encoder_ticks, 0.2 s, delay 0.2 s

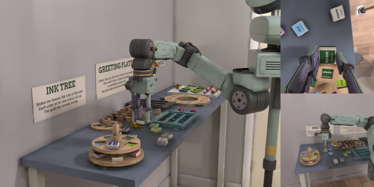R joints 49 111 -73 116 -63 95 10, 614 100 122, 0 0 -100, -87 49 0, 33. Torso joints 561. Camera 445 1316 450, 14 -97 -19, -99 -14 0
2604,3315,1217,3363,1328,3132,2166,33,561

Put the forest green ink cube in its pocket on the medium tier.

2448,3324,1157,3240,1301,3128,2242,18,560
